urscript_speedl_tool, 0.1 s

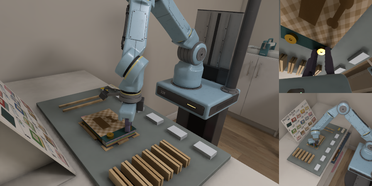R -11 354 536, 0 100 -1, 12 1 99, 21. Base. Camera 410, 3 41 91, 100 -6 0

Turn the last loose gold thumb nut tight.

speedl(in_tool([-0.020, -0.003, 0.005, 0.00, 0.00, 1.95]), a=5)
rq_move(216)
set_base([0.000, 0.000, 0.00])
